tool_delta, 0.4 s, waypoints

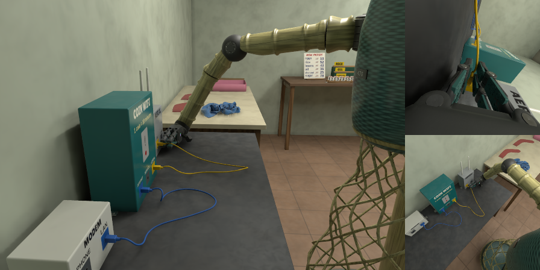R -161 452 1204, -22 1 -98, 1 -100 -1, 12. Base. Camera 502, 0 33 95, 100 0 0

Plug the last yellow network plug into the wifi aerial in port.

R501499500500500500511 B500500500
